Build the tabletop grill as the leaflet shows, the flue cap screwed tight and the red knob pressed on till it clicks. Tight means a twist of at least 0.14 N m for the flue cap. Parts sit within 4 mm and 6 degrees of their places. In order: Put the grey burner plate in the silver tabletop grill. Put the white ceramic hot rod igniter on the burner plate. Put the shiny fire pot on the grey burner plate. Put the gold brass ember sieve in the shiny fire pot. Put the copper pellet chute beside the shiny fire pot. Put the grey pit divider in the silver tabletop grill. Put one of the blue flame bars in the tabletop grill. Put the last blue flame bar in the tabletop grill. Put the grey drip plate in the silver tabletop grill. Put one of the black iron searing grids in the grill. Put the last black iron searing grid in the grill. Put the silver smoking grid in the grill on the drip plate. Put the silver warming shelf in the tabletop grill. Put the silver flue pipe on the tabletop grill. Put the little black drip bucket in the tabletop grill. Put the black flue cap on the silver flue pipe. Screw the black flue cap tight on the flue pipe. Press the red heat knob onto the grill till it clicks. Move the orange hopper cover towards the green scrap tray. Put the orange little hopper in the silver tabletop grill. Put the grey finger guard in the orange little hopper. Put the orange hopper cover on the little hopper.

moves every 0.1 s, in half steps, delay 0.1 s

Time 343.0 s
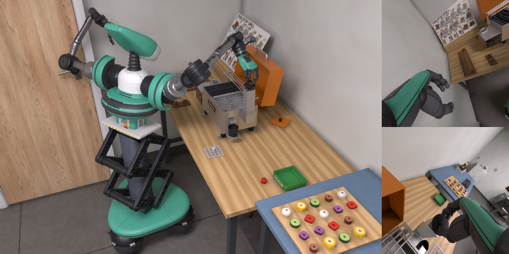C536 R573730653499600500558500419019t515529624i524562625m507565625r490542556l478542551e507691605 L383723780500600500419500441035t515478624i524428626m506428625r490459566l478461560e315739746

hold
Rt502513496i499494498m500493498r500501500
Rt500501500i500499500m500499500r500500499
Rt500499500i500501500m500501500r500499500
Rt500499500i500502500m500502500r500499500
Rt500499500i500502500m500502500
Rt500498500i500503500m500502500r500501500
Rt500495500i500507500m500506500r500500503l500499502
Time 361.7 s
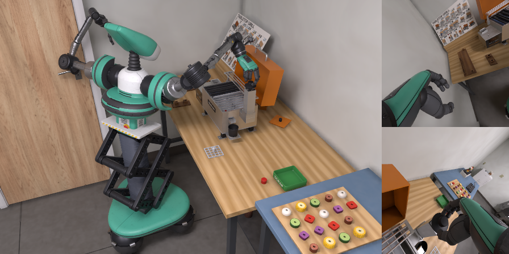C536 R573730653499600500572501431035t515522624i524571625m507572625r490540563l478540557e506692603 L383723781500600500419500441035t515478624i524428626m506428625r490459566l478461560e315739746

R500500496500392500500r500500502l500500501
R499500498500390500500l500500501e475576439
R500500500500390500500
R500500500500390500500
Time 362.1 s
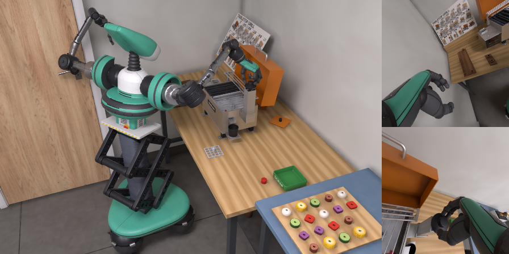C536 R573730653499600500599501512034t515523624i524571625m507571625r490540566l478540559e500711586 L383723780500600500419500441035t515478624i524428626m506428625r490459566l478461560e315739746

R501500497502390499500l501499501
R501500497502390499500
R501500497500390500500
R500500500499390498500
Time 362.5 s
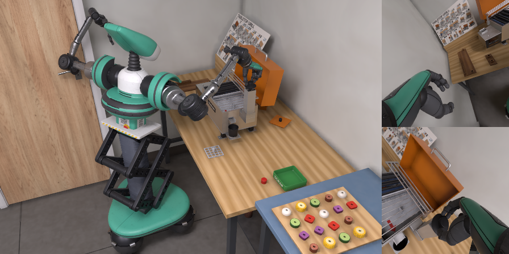C536 R573730653499600500562501579034t515523624i524571625m507571625r490540566l479539560e506724584 L383722780500600500419500441035t515478624i524428626m506428625r490459566l478461560e315739746

R500500500499394498500
R500500500502430499500
R502502499500470500500
R499500498
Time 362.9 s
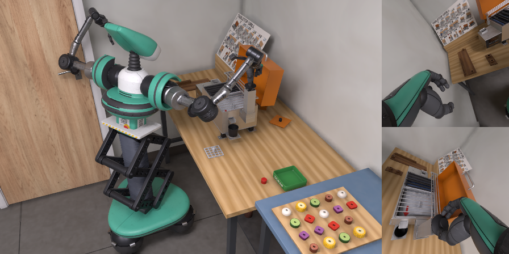C536 R573730653500600501515500599034t515523624i524571625m507571625r490540566l479539560e515728590 L384723780500600500419500441035t515478624i524428626m506428625r490459566l478461560e315739746

hold
hold
hold
hold
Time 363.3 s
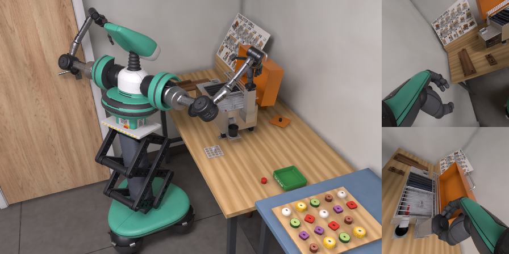C536 R573730653500600500515500599034t515523624i524571625m507571625r490540566l479539560e515728590 L383723780500600500419500441035t515478624i524428626m506428625r490459566l478461560e315739746

R501502497
hold
R500500500
hold
